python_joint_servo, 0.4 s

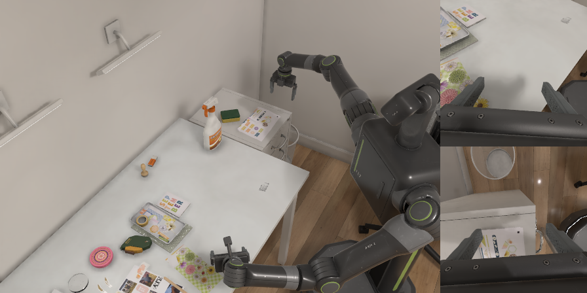R joints -30 86 41 112 -70 74, 155 -835 110, 0 0 -100, -71 71 0, 110. L joints 50 5 55 59 -95 -77, 643 24 131, -7 -76 -64, -100 9 0, 100. Torso joints 618. Camera 813 808 1436, -14 -70 -70, -98 21 -2
right.servo_j([-0.517, 1.505, 0.715, 1.949, -1.229, 1.287])
right.gripper.move(0.110)
left.servo_j([0.870, 0.084, 0.961, 1.023, -1.662, -1.344])
left.gripper.move(0.100)
torso.move(0.618)

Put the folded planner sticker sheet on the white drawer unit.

finish()
